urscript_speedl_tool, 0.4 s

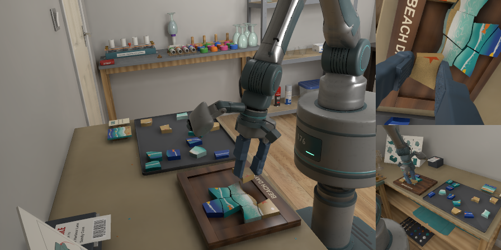R 101 448 704, -22 97 -6, -92 -23 -33, 36. Base. Camera 515, -3 40 92, 100 8 0

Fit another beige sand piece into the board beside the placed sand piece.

speedl(in_tool([0.145, -0.008, 0.013, -0.01, 0.01, -0.09]), a=5)
rq_move(164)
set_base([0.000, 0.000, 0.000])
